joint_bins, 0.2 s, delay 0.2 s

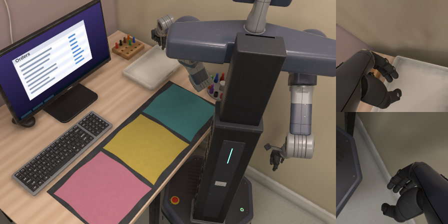R joints -5 -49 19 81 52 -21 -53, 62 -290 504, -30 1 -96, 96 0 -30, 30, tips 15 24 125, 21 69 125, 4 69 125, -12 70 122, -28 72 109. L joints -24 32 57 104 -17 -84 -20, 495 350 842, 0 0 -100, -93 -38 0, 20, tips 15 -29 124, 23 -64 126, 7 -64 126, -10 -41 66, -21 -39 60. Torso joints 529. Base. Camera -862 182 1843, 66 6 -74, 13 -99 4

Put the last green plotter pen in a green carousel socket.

129 127 128 129 127 127 129 78 128 128 128 128 128 128 128 128 128 128 128 128 128 128 128 156 147 124 100 124 137 118 54 128 128 128 128 128 128 128 128 128 128 128 128 128 128 128 127 128 128 128
